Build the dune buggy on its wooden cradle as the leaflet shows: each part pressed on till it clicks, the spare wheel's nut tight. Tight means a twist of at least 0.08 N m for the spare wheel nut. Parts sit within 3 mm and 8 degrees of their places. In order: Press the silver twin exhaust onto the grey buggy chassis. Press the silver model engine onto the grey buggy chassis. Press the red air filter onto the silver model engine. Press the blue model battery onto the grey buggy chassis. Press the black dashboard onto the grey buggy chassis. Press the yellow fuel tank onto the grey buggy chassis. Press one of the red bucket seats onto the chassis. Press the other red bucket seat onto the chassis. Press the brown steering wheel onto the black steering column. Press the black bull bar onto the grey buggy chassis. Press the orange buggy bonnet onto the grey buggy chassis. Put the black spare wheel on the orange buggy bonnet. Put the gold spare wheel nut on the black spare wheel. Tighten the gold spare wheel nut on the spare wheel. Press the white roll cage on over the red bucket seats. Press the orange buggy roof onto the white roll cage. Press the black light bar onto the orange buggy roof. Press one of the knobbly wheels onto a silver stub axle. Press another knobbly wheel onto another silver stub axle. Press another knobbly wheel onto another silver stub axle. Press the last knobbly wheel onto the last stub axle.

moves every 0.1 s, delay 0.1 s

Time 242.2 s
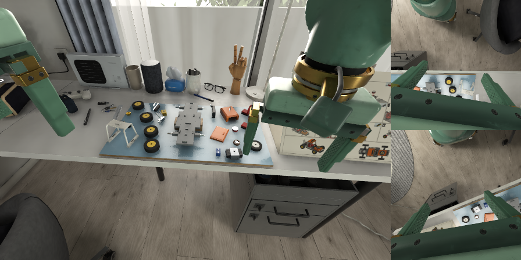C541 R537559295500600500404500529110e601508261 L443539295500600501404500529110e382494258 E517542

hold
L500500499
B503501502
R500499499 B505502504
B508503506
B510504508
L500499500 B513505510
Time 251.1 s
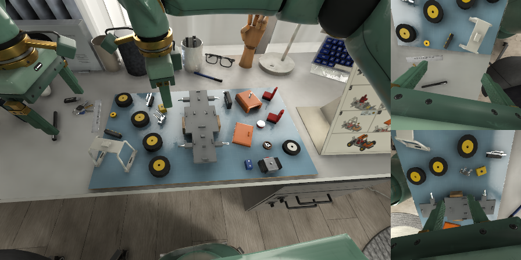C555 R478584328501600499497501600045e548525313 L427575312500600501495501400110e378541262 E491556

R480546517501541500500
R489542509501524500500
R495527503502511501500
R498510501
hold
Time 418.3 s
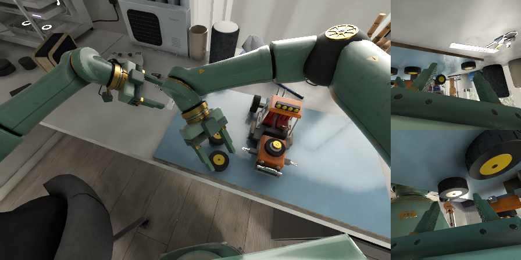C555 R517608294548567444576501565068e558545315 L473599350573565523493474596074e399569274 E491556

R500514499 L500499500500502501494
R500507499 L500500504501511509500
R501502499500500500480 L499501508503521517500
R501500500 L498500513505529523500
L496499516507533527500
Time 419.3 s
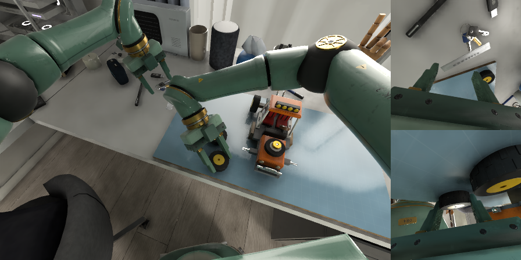C555 R518611294548567444576500565052e557547314 L470598364522598504582479553068e431542294 E491556

R500459499 L497496526524530519500
R500444499 L498494526526529515500
R500437499 L500494526527530512500
R502435501500499500500 L502494526528529508500
R508438504503497502500e513456494 L504494526529528505500
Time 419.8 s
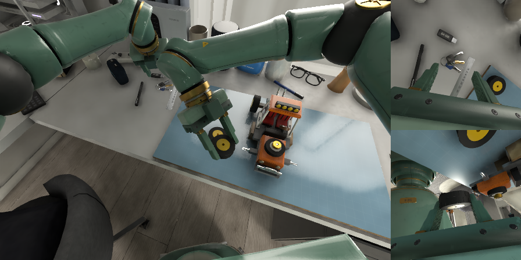C556 R518583295548568445575500566052e561528314 L468596378508590542600494496068e427541293 E491556

R527456512512491508500 L504493522527524501500
R546476522521484515500 L504493517522520499500
R556491529526480519500 L504496509513512498500
R557499531527480521500 L503498503
R556501531527481523500
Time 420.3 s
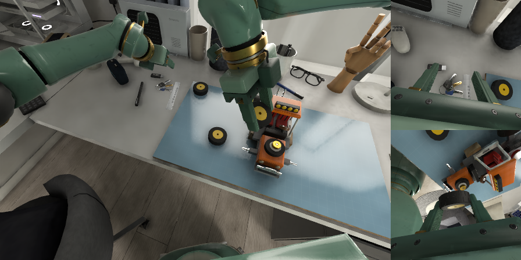C555 R540572307535593486556491582052e593514304 L470594386522574563594501467068e418546291 E491556

R555501530526482525500
R554500529524483526500
R554499528523483527500
R553498527521484529500
R552498525518486530500
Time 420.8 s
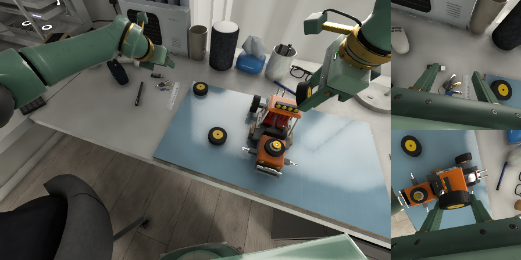C555 R565572321490596527538479590052e629528273 L470594386522574563594500467068e418546291 E491556

R551506524516488530500
R546517521513490527500e505524448
R533537515509494519500e501517470
R518553508505498511500e499511489
R506562503
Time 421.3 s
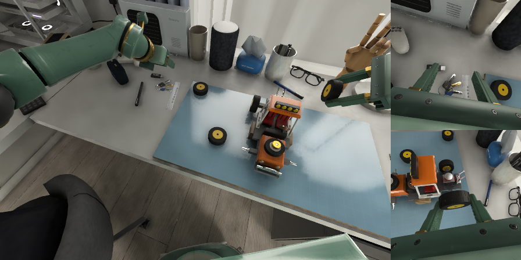C555 R587585332444572541533474591052e639545240 L470594386522574563594500467068e418546291 E491556

R499562501500500501500
R493549501
R490533502
R492517501
hold
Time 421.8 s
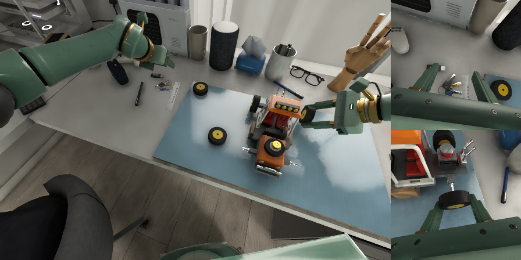C555 R585607334443571541533474591052e638544245 L470594386522574563594500467068e418546291 E491556

hold
hold
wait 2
R498499500 L499500499
hold
hold
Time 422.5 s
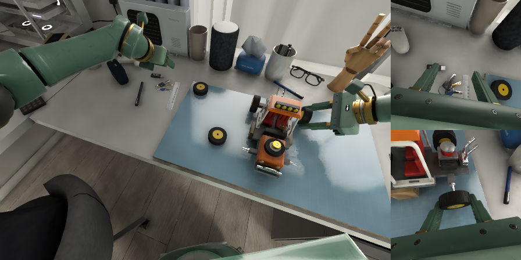C555 R584607334443571541533474591052e638543247 L470594386522574563594500467068e418547291 E491556

hold
L500499500
R498499500
R496499501
R495499501
R496499501
R496499501
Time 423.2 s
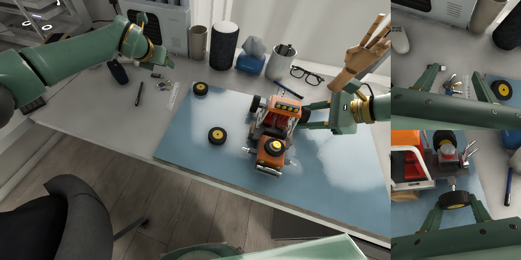C555 R582607334443571541533474591052e638543248 L470594386522574563594500467068e418547291 E491556

R495499501
R494499501
R494499501
R493499501
R495499501
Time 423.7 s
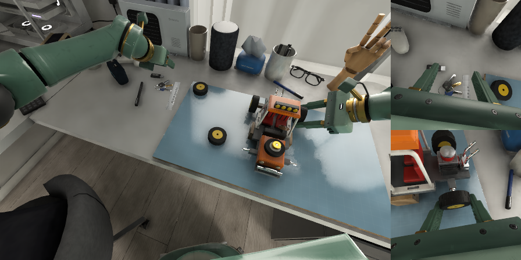C555 R580607335443571541533474591052e638542250 L470594386522574563594500467068e418547291 E491556

R496499500
R496499500
R496499500
R496499500
R496499500
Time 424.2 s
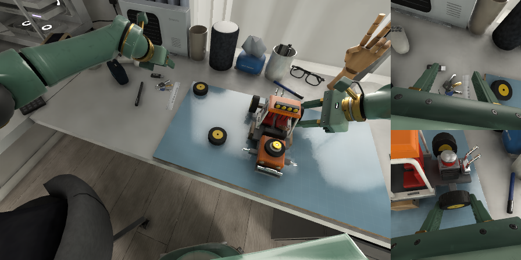C555 R578607336443571541533474591052e638542251 L470594386522574563594500467068e418547291 E491556

R496499501
hold
hold
hold
R499499499500500500500
hold
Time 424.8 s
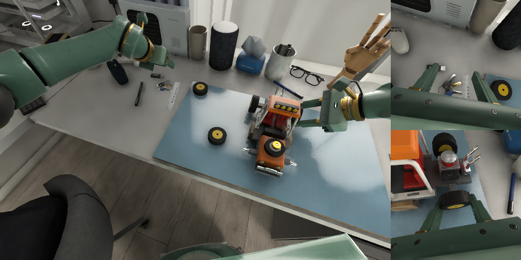C555 R578607336443572541533474591052e637542252 L469594386522574563594500467068e418547291 E491556

R499499500
hold
R500499499
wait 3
R499499500500500500521
hold
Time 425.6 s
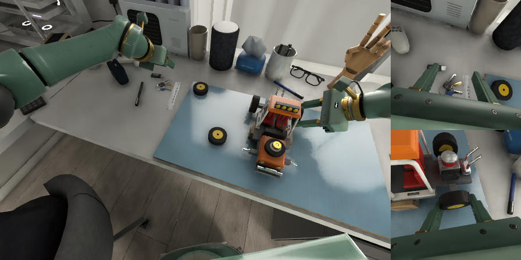C555 R578607336443572540532475591061e637542252 L470594386522574563594500467068e418547291 E491556

hold
hold
R500497499 L505501498501503500500
R497486497501501501500 L524506491504515498500
R495473496 L545511484507527496500
